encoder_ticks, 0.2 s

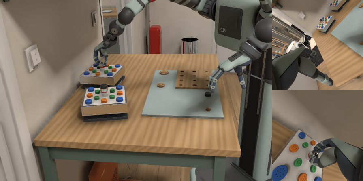R joints 120 13 24 75 56 -8 22, 616 -325 110, 0 -1 -100, 55 -84 1, 26, tips 12 21 104, 20 58 105, 5 60 106, -8 35 48. L joints 143 0 -59 124 -68 -7 -49, 415 339 183, 1 0 -100, -90 44 -1, 81, tips 13 10 103, 18 -89 104, 3 -89 105, -11 -90 102. Torso joints 735. Base. Camera 1007 1014 563, -35 -84 -40, -91 41 -5
3414,2201,2319,2897,2687,1955,2301,26,12,21,104,20,58,105,5,60,106,-8,35,48,3675,2047,1377,3458,1272,1971,1487,81,13,10,103,18,-89,104,3,-89,105,-11,-90,102,735,0,0,2048

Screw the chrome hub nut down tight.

3485,2297,2276,3025,2491,2051,2071,32,12,17,104,20,62,106,5,63,106,-8,36,47,3674,2046,1378,3457,1272,1971,1488,81,13,10,103,18,-89,104,3,-89,105,-11,-90,102,735,0,0,2048
